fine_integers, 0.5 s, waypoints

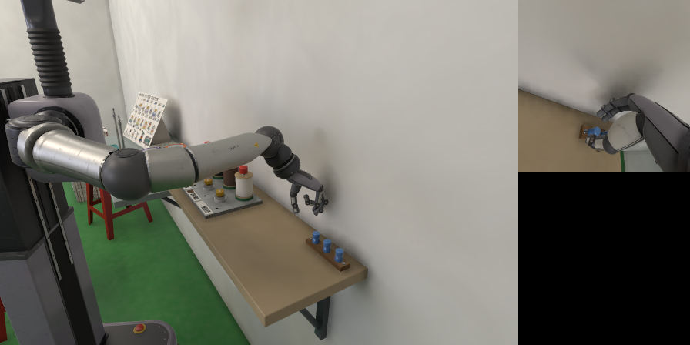R 656 -165 87, -1 0 -100, 100 -7 -1, 33, tips 12 17 105, 20 61 105, 5 62 106, -8 34 55. Base. Camera 491 -835 462, 7 92 -38, 100 -7 -1
65568,-16497,8702,-22894,-21443,99,3251,1247,1651,10457,1975,6115,10542,490,6208,10561,-812,3401,5513,0,0,0

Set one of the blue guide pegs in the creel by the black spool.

67680,-19788,5539,-23118,-21277,13,3243,1232,1663,10457,1977,6108,10544,487,6205,10559,-810,3401,5523,2,2,0
